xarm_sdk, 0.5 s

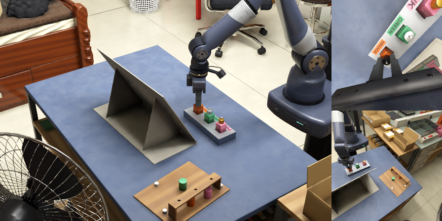R 443 -192 80, -1 0 -100, 64 77 0, 19. Base. Camera 1508 997 1150, -50 -65 -57, -79 61 -1
arm.set_servo_cartesian([443.1, -192.2, 79.7, -179.8, -0.5, 140.5])
arm.set_gripper_position(150)
base.move(0.0, 0.0, 0.0)

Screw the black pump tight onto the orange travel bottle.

arm.set_servo_cartesian([442.8, -191.7, 79.2, -179.8, -0.5, 113.2])
arm.set_gripper_position(0)
base.move(0.0, -0.1, 0.0)
